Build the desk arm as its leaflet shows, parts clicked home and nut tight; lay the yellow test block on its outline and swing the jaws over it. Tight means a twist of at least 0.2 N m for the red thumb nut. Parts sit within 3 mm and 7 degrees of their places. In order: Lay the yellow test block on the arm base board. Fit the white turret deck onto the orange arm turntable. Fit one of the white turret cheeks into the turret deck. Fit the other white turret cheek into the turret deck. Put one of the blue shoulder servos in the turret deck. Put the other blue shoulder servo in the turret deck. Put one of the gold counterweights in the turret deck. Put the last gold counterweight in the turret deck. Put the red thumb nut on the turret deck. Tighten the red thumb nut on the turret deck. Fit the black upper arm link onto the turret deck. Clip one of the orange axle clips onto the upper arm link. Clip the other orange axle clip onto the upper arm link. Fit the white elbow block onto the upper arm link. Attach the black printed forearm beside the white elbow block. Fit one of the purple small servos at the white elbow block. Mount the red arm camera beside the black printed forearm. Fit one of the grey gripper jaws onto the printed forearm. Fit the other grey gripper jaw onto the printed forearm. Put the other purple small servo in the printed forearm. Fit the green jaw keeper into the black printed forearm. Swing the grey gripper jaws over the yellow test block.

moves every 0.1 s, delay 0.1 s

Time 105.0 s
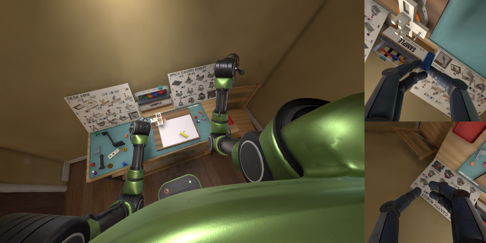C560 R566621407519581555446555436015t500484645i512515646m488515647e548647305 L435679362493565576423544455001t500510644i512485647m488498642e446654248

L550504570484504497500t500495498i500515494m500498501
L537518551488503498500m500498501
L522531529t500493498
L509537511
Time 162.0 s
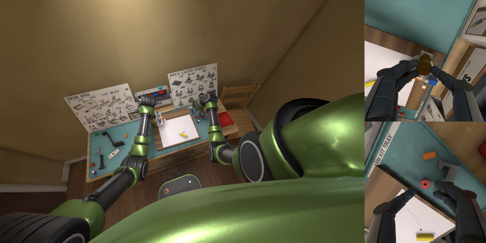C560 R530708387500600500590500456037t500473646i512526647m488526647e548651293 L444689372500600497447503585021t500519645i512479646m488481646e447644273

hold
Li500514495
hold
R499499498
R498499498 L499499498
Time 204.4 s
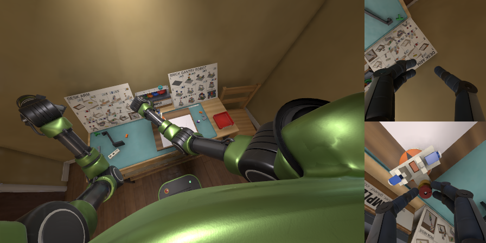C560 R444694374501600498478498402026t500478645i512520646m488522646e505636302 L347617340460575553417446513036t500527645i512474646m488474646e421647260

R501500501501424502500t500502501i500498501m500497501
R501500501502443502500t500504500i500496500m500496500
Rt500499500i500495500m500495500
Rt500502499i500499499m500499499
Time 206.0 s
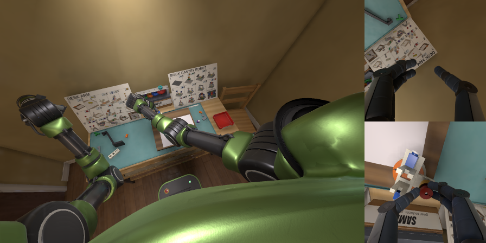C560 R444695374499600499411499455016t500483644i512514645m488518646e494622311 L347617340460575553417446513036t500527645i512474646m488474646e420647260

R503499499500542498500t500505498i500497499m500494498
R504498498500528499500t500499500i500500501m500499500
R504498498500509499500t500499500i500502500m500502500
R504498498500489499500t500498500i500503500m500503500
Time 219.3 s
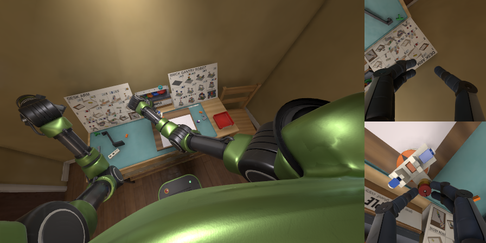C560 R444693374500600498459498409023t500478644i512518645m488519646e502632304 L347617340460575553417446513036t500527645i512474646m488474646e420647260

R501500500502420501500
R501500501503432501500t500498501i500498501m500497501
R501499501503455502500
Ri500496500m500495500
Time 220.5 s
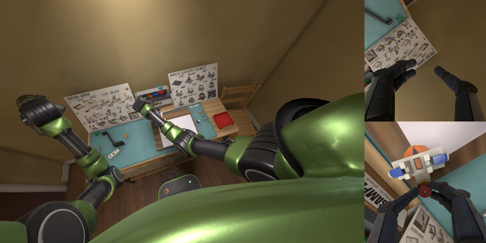C560 R444694374499600498465498406017t500481645i512515646m488516646e505635302 L347617340460575553417446513036t500527645i512474646m488474646e420646260

R502497500501581499500t500512496i500492497m500491497
R503497500501570498500t500511496
R503497500501547498500
R503497500500525498500
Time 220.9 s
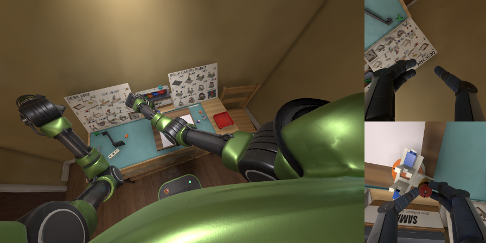C560 R444694374499600500410499456017t500481645i512515646m488515646e494621311 L347617340460575553417446513036t500527645i512474646m488474646e420647260

R503497499500510499500
hold
Rt500509497i500493498m500492498
Rt500510497i500492497m500491497
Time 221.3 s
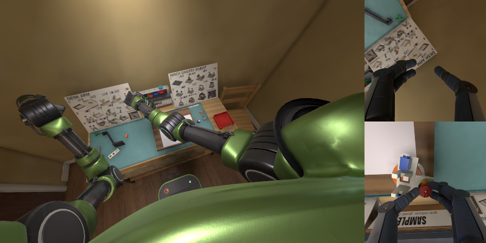C560 R444694374500600500407500464017t500482645i512515646m488516646e493619312 L347617340460575553417446513036t500527645i512474646m488474646e421647260

Rt500505498i500495498m500495498
R502498499500501500500t500501500i500499500m500499500
R502497499500490500500t500498500i500501500m500501500
R502497500500467500500t500497500i500502500m500502500
R501497500500444501500t500496499i500503499m500503499
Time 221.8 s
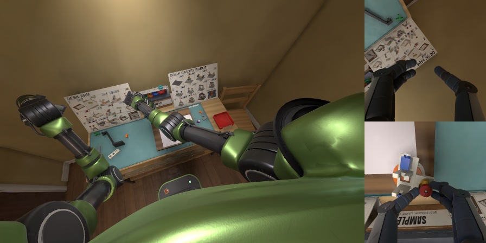C560 R444694374500600500410500456021t500480645i512517647m488518647e494621311 L347617340460575553417446513036t500527645i512474646m488474646e421647260

R501497499500428500500t500497500
R502498499501421500500t500499500
R502498499502419500500i500503500m500503500
R502499500502419501500t500499501i500504501
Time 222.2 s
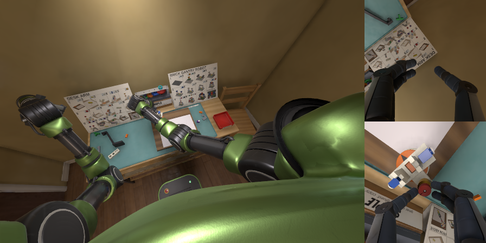C560 R444693374500600498468498405026t500477645i512520646m488521646e504635302 L347617340460575553417446513036t500527645i512474646m488474646e420647260

R502500500502420501500m500502501
R501500501502430501500t500503501i500497501m500497501
R501499501502452502500t500505500
R501499501502475502500t500505500i500495500m500495500
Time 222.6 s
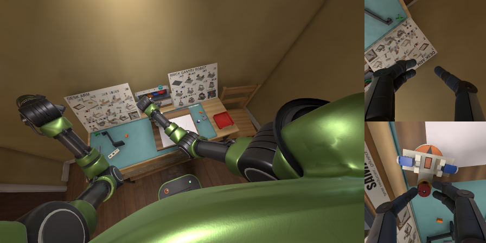C560 R444694374501600499537498407026t500478646i512521647m488521647e512641299 L346617340460575553417446513036t500527645i512474646m488474646e420646260

R501499500t500502499i500499499m500499499
R501499499500507501500t500506497i500497498m500497498
R502499499500531500500t500510496i500494498m500494498
R502499498499554500500t500511496i500493498m500493498
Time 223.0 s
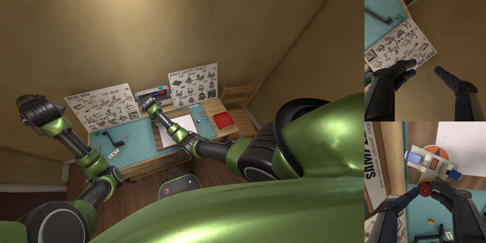C560 R444694374500600500546500411019t500481645i512517646m488517646e514642298 L346617340460575553417446513036t500527645i512474646m488474646e420646260

R502499499500570500500t500511496i500493498m500492498
R502499499501578500500t500512496
R502499500501581499500
R502499500501582499500
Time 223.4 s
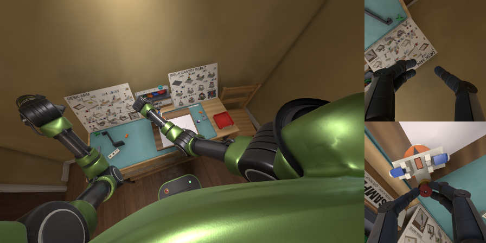C560 R444694374499600498468498405017t500482644i512515645m488516646e505636302 L347617340460575553417446513036t500527645i512474646m488474646e420646260

R502499500501582498500
R502498500501573498500
R503498500501550498500
R503498499501528498500
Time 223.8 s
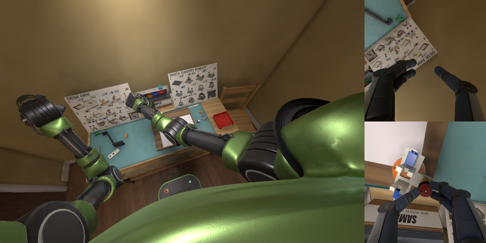C560 R444694374498600500411498455017t500482644i512515645m488516646e494621311 L346617340460575553417446513036t500527645i512474646m488474646e420646260

hold
hold
hold
Rt500510496m500491497
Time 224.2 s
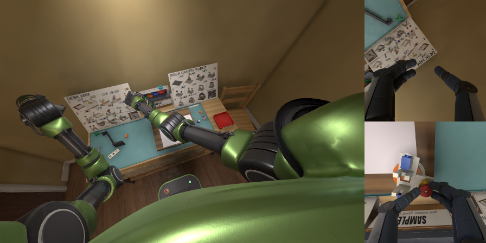C560 R444694374500600500407500464017t500482644i512515645m488517646e493619312 L347617340460575553417446513036t500527645i512474646m488474646e420647260

Rt500506498i500496499m500494498
R502498498500501500500t500501500i500499500m500499500
R502498498500493500500t500499500i500501500m500501500
R501498498500472500500t500498500i500503500m500502500
R501498499500449500500t500497500i500504500m500503500
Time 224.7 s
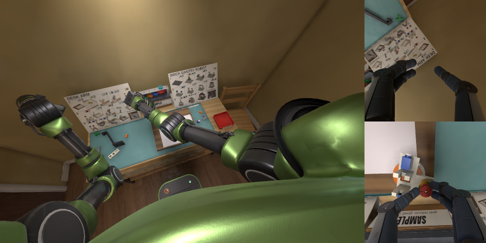C560 R444694374500600500410500457020t500480645i512517646m488518646e494621311 L347617340460575553417446513036t500527645i512474646m488474646e421646260

R501498499500434500500
R502498499501427500500
R502498500501425500500t500500499
R502499500502424500500
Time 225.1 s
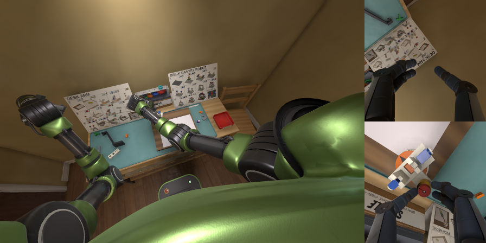C560 R444694374500600498461498408026t500477645i512520646m488521646e503634303 L347617340460575553417446513036t500527645i512474646m488474646e420647260

R502499500502423501500
R502500500502432501500t500498501i500497501m500495500
R502499501502453501500
R501499501i500497501m500495500
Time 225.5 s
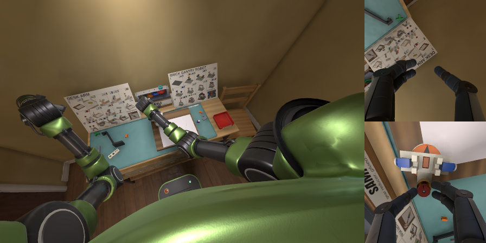C560 R444694374500600499533499406026t500475645i512518646m488518647e512641298 L346617340460575553417446513036t500527645i512474646m488474646e420646260

Ri500495500m500495500
Ri500495500m500495500
Ri500495500m500498500
Rt500502499i500498499m500498499
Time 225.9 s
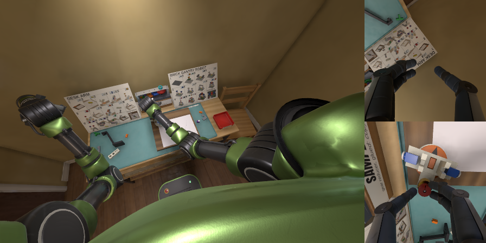C560 R444694374500600500541500409023t500475645i512514647m488514647e514642298 L346617340460575553417446513036t500527645i512474646m488474646e420646260

Rt500510497i500493497m500493497
Rt500519493i500487494m500486494
Rt500524489i500481491m500480491
Rt500522490i500481491
Ri500480491
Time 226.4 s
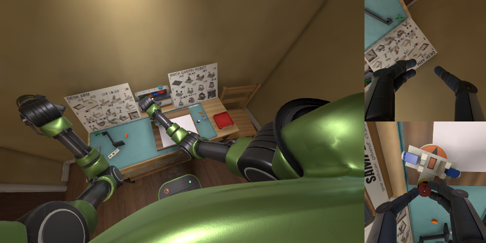C560 R444694374500600500541500409016t500480644i512513646m488513646e514642298 L346617340460575553417446513036t500527645i512474646m488474646e420646260

Rt500521491m500481491
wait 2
R502498499500507500500
R502498499500515500500
R502498498500522500500
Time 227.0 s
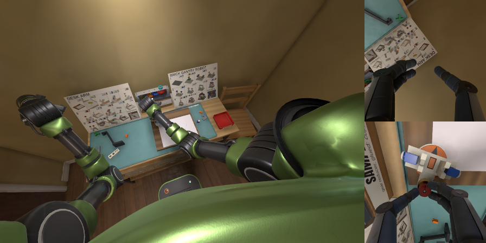C560 R444694374500600499536499407015t500480643i512512646m488512646e513641298 L347617340460575553417446513036t500527645i512474646m488474646e420646260

R502498498501525500500
R502498498501526500500
R502499498501526500500
R502499498500526500500
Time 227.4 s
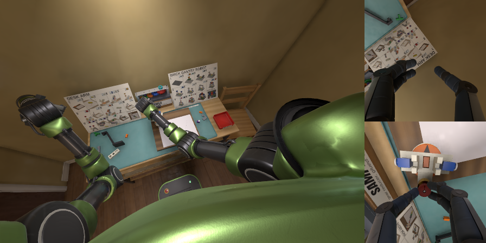C560 R444694374500600500510500401015t500480644i512512646m488512646e511640298 L347617340460575553417446513036t500527645i512474646m488474646e421646260

R503498498500527500500
R503498498500527500500
R503498498500526500500
R503499498500522500500
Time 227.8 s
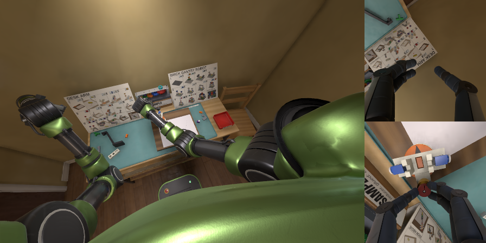C560 R444694374500600500486500401015t500480644i512512646m488512645e508638299 L347617340460575552417446513036t500527645i512474646m488474646e421646260

R503499498500517500500
R503498498500513500500i500483492
R502498498500510500500
R502498498500509500500
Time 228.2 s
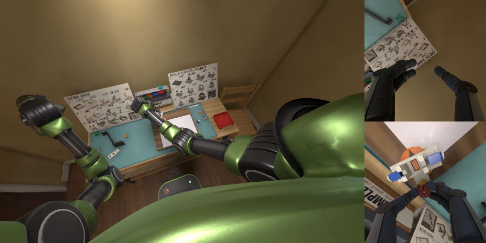C560 R444694374499600500467500406014t500480644i512509645m488513646e505636301 L347617340460575553417446513036t500527645i512474646m488474646e420647260

R502499498500508500500i500486493m500480491
R502499498500506500500
hold
hold
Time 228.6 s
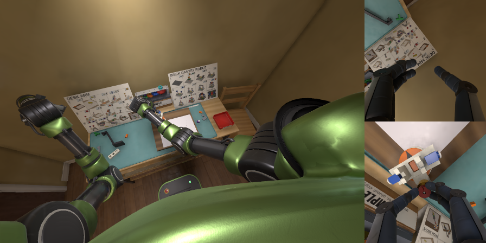C560 R444694374499600500461500408014t500480644i512509645m488513646e504635301 L347617340460575553417446513036t500527645i512474646m488474646e421646260

hold
R501498499
hold
Rt500517493i500490495m500484493
R501498500500499500500t500506498i500497499m500494498
R501498501500497500500t500499500i500501500m500501500
R501498502t500498500i500502500m500502500
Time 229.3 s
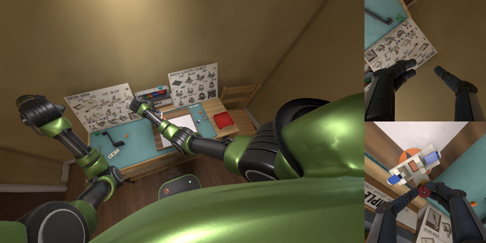C560 R444694374500600500461500408015t500479644i512509645m488514646e504635302 L347617340460575553417446513036t500527645i512474646m488474646e420646260

R501498501500497500500t500497500i500503500m500503500
R501499501t500497500
Rt500499500i500502499
Rt500502500m500501500
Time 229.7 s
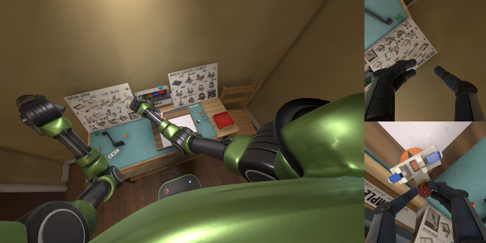C560 R444694375500600500464500407023t500476644i512513646m488517646e504635302 L347617340460575553417446513036t500527645i512474646m488474646e420646260

Rt500504500
hold
hold
R501498500500479500500i500499500
R500498500500458500500t500501500
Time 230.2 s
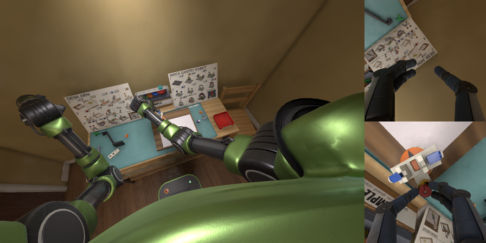C560 R444694375500600500464500407021t500479644i512515645m488518646e504635302 L347617340460575553417446513036t500527645i512474646m488474646e420646260

R500499500501439500500i500498500
R501500500501435501500t500497501i500502501m500496500
R501500500502450501500i500503501m500495500
R501499501502470501500
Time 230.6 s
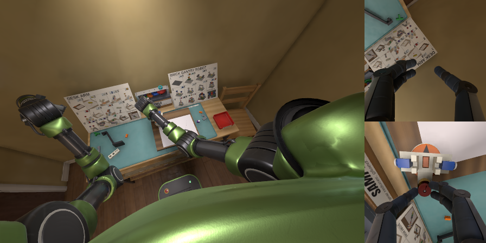C560 R444694375501600499522499403022t500477645i512516646m488516647e510640299 L347617340460575553417446513036t500527645i512474646m488474646e420646260

Rm500495500
Rt500504499i500497499m500497499
Rt500514495i500489496m500489495
Rt500522491i500482493m500482492
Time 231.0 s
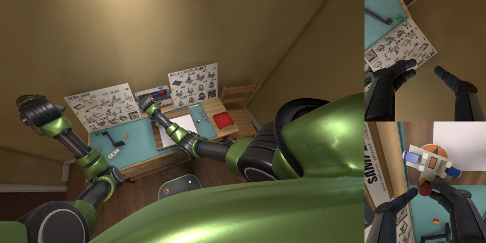C560 R443694375500600500540500408018t500480644i512516646m488513646e513641299 L347617340460575553417446513036t500527645i512474646m488474646e420646260

Ri500483493m500483492
Rt500513496i500488496m500488495
Rt500515494i500486495m500487494
R502499499500504500500t500519492i500483493m500484493
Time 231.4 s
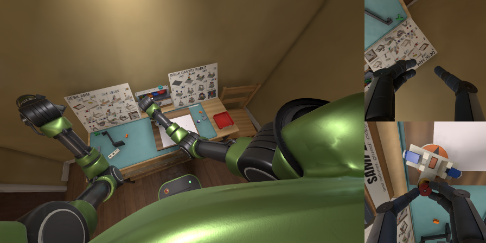C560 R443694375500600500540500408016t500481643i512515646m488512646e513641299 L347617340460575553417446513036t500527645i512474646m488474646e420646260

R502499499500511500500t500520491m500483492
R502499499500518500500
R502499498500523500500t500518492i500485493m500485493
R503499498500525500500t500520491i500483493m500483492
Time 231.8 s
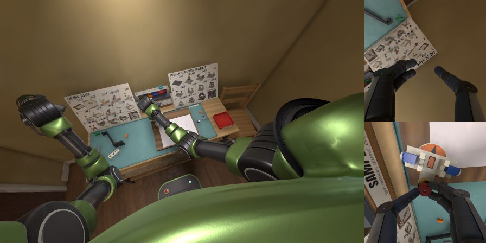C560 R443694375500600500526500403015t500481643i512514645m488512646e512641299 L347617340460575553417446513036t500527645i512474646m488474646e421646260

R503499497500526500500
R503499497500525500500t500521491m500484493
R502499497500520500500
R502499497500515500500i500486494m500483492
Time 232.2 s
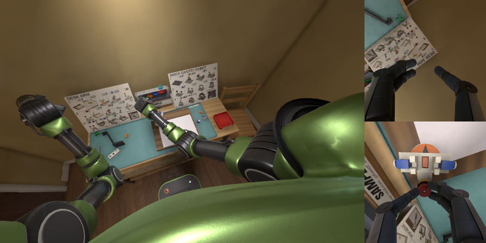C560 R444694375500600500501500400015t500480644i512512645m488512646e509639299 L347617340460575553417446513036t500527645i512474646m488474646e420646260

R502499497500511500500
R502499497500510500500
R501499497500510500500
R501499497500510500500
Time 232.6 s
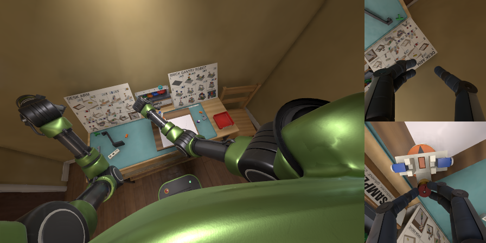C560 R444694375500600500491500400015t500480644i512512645m488513646e508638299 L347617340460575552417446513036t500527645i512474646m488474646e420646260

R501499497500510500500
R501499497500509500500
R501499497500509500500
R502499497500509500500
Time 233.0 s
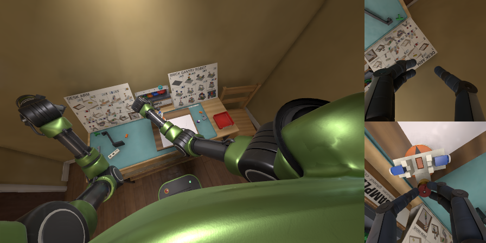C560 R444694375500600500481500402015t500480644i512511645m488513646e507637300 L347617340460575553417446513036t500527645i512474646m488474646e420646260

R502499497500510500500
R502499497500510500500
R501499497500510500500
R501499497500509500500i500488495m500481491
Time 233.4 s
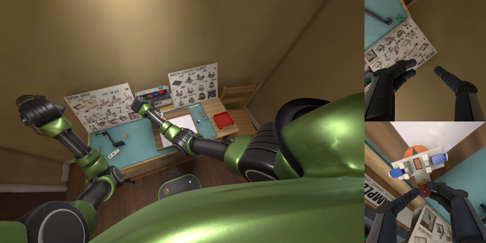C560 R444694375500600501472500404015t500480644i512511645m488513646e505636301 L347617340460575553417446513036t500527645i512474646m488474646e421646260

R502499497500509500500
R502499497500509500500
R502499497500510500500
R502499497500509500500
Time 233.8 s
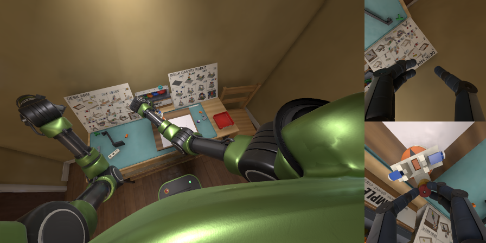C560 R444694375500600501464501407016t500480644i512511645m488514646e505635301 L347617340460575553417446513036t500527645i512474646m488474646e420647260

hold
Ri500490495m500479490
hold
Rt500522490i500492496
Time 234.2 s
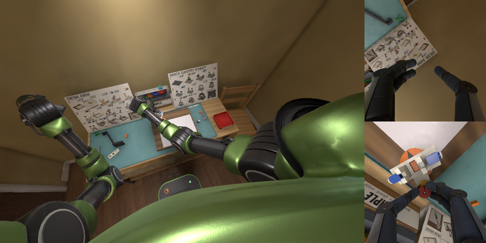C560 R444694375500600501458501409015t500480644i512509644m488514646e503634302 L347617340460575553417446513036t500527645i512474646m488474646e420646260

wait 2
R500499500499499500500t500512495i500495498m500488495
R500499502499497500500t500501500i500499500m500499500
Rt500499500i500501500m500501500
R500498502500497500500t500497500i500502500m500502500
